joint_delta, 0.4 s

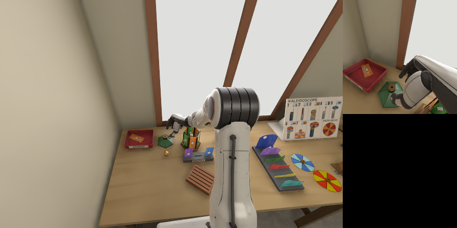R joints 8 33 108 78 36 -91, 695 83 97, -1 47 -88, 99 11 4, 39, tips 21 25 176, 21 108 178, 9 62 106, -14 58 94, -30 55 85. Torso joints 522. Base. Camera 26 146 819, 76 -9 -64, -12 -99 0

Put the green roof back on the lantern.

R493545472487526463490t500508500i500494500m500500500r500500499l501500500 B500500500
